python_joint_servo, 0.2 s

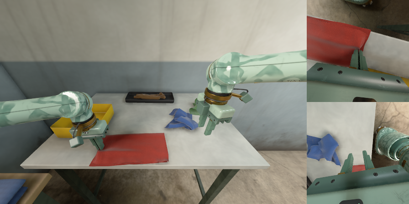R joints 146 39 -122 109 145 -92 -14, 498 -189 962, 1 0 -100, -98 -18 -1, 30. L joints 118 53 -103 115 126 -95 89, 491 221 865, 0 -9 -100, -1 100 -9, 2. Torso joints 188. Base. Head 0 32. Camera 226 0 1243, 85 0 -52, 0 -100 0
right.servo_j([2.544, 0.676, -2.121, 1.900, 2.530, -1.612, -0.250])
right.gripper.move(0.030)
left.servo_j([2.054, 0.929, -1.805, 1.999, 2.200, -1.651, 1.550])
left.gripper.move(0.002)
torso.move(0.188)
base.move(0.000, 0.000, 0.000)
head.move(0.000, 0.551)

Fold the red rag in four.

left.servo_j([2.052, 0.939, -1.801, 2.001, 2.203, -1.646, 1.541])
left.gripper.move(0.017)
head.move(-0.002, 0.551)
